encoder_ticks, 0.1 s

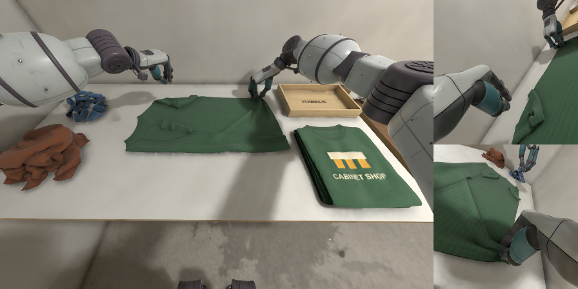R joints 117 29 -95 44 131 -72 -83, 933 -216 21, 0 3 -100, 3 100 3, 0, tips 21 40 153, 30 60 154, 8 61 154. L joints 118 58 -88 104 54 -38 28, 867 223 154, 39 -2 -92, -78 52 -34, 0, tips 20 -50 152, 31 -67 155, 6 -67 155. Torso joints 353. Base. Head 0 52. Camera 234 0 495, 62 0 -79, 0 -100 0
3376,2380,968,2546,3535,1224,1107,0,21,40,153,30,60,154,8,61,154,3390,2709,1048,3233,2659,1619,2366,0,20,-50,152,31,-67,155,6,-67,155,353,0,0,2048,2048,2640

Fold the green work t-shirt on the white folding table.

3373,2378,970,2541,3537,1224,1101,0,26,76,139,28,37,143,7,52,149,3406,2705,1033,3214,2738,1633,2285,57,21,-16,153,30,-102,156,6,-99,156,353,0,0,2048,2048,2639
